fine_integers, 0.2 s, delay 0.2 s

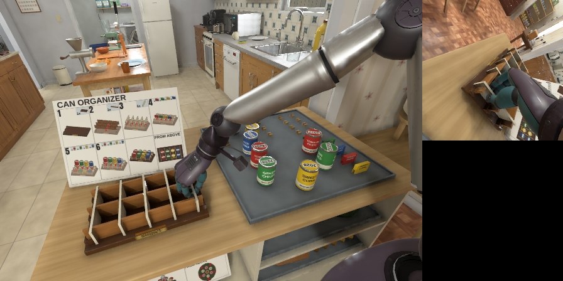R 451 328 63, 22 -2 -98, -26 96 -7, 1, tips 16 38 125, 21 57 125, 4 53 126, -13 48 122, -28 50 109. Base. Camera 32 382 528, 79 -22 -57, -30 -95 -5
45120,32753,6291,-3909,29016,-698,122,1564,3834,12487,2117,5651,12541,355,5259,12610,-1292,4846,12159,-2803,5039,10905,0,0,0

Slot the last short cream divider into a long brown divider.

45130,32762,5934,-3901,29012,-701,356,1562,3612,12490,2132,5871,12565,340,5468,12615,-1293,5092,12157,-2803,5288,10905,-6,7,-1
